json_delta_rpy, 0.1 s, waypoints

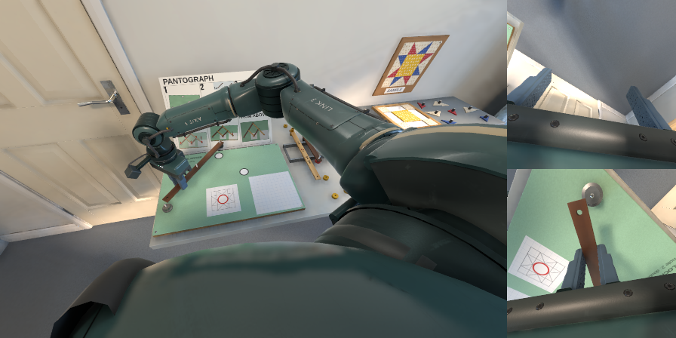R 503 -42 79, -1 -1 -100, 89 46 -1, 19. L 415 379 329, 0 0 -100, 0 100 0, 110. Base. Head -35 49. Camera 94 -44 532, 54 -37 -75, -57 -82 0

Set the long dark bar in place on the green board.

{"right": {"position": {"x": 9.1, "y": 13.2, "z": -16.0}, "rotation": {"roll": 0.0, "pitch": -0.6, "yaw": -1.0}, "grip": 0.00}, "left": {"position": {"x": -0.3, "y": -0.2, "z": 0.4}, "rotation": {"roll": -0.2, "pitch": 0.2, "yaw": 0.0}}, "base": {"forward": -0.6, "left": -0.4, "turn_left": 0.0}}
